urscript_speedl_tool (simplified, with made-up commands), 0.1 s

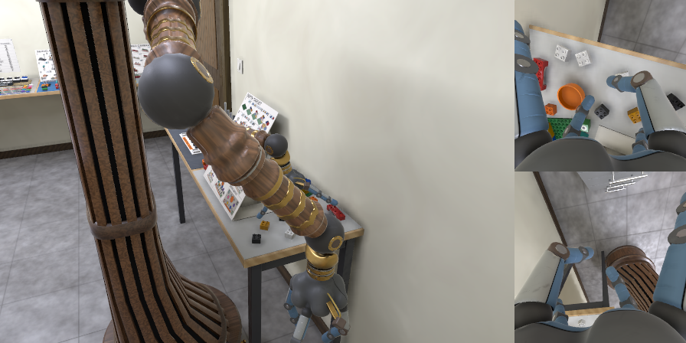R 136 746 636, 0 100 0, -85 0 52, 41, tips 0 -31 179, 146 0 157, 0 30 179, -145 0 159. L 151 784 1202, 30 95 -5, -16 0 -99, 40, tips 0 30 179, 144 0 159, 0 -30 178, -146 0 158. Base. Camera 864, 0 45 89, 100 0 0

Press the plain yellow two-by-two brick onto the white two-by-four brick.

right: speedl(in_tool([0.000, 0.000, 0.000, 0.00, 0.00, 0.00]), a=5)
right: rq_move(201)
right: set_thumb([0.000, 0.000, 0.000])
right: set_index([0.000, 0.000, 0.000])
right: set_middle([0.000, 0.000, 0.000])
right: set_ring([0.000, 0.000, 0.000])
left: speedl(in_tool([-0.227, 0.002, -0.018, 0.02, -0.51, 0.24]), a=5)
left: rq_move(202)
left: set_thumb([0.000, 0.000, 0.000])
left: set_index([0.000, 0.000, 0.000])
left: set_middle([0.000, 0.000, 0.000])
left: set_ring([0.000, 0.000, 0.000])
set_base([0.000, 0.000, 0.00])
